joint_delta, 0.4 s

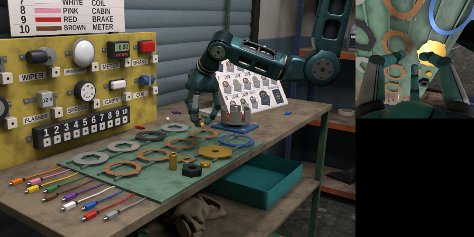R joints -26 -1 110 -28 -76 -139, 416 101 103, 4 -2 -100, -96 28 -5, 30, tips 0 -31 152, 17 10 153, -17 10 153. Torso joints 837. Base. Camera -205 1055 414, 57 -78 -26, -80 -60 1

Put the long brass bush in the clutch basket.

R354553420508510515499t500500500i500500500m500500500
